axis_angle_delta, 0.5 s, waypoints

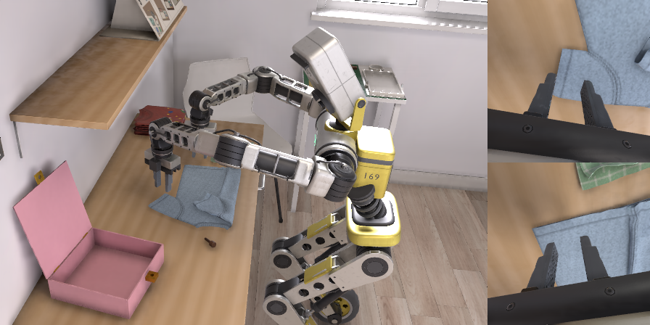R 507 -118 68, -1 0 -100, -100 -7 1, 31. L 580 95 62, 0 0 -100, -90 43 0, 34. Base. Camera 175 1403 1002, 9 -85 -53, -99 -15 6

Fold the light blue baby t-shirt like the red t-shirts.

right position: 3.6 0.2 -2.5; rotation: 0.55 -0.63 -0.55 0.4
left position: 0.8 0.8 -1.9; rotation: -0.02 -0.81 0.59 0.1
base: 0.0 0.0 0.0
